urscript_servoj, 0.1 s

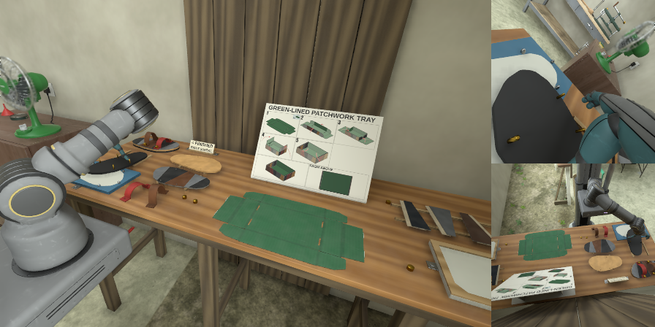R joints 25 62 70 94 -44 35 -37, 488 271 44, 9 -1 -100, 14 99 0, 81, tips 12 -31 89, 18 110 90, 3 110 91. Torso joints 510. Base. Camera -168 -533 486, 84 31 -45, 36 -93 3
servoj([0.4449, 1.0908, 1.2189, 1.6373, -0.7731, 0.6183, -0.6430])
rq_move(0)
set_thumb([0.012, -0.031, 0.089])
set_index([0.018, 0.110, 0.090])
set_middle([0.003, 0.110, 0.091])
set_torso([0.510])
set_base([0.000, 0.000, 0.0000])

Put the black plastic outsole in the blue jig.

servoj([0.4402, 1.1001, 1.2088, 1.6356, -0.7786, 0.6097, -0.6460])
set_base([0.000, 0.000, 0.0003])
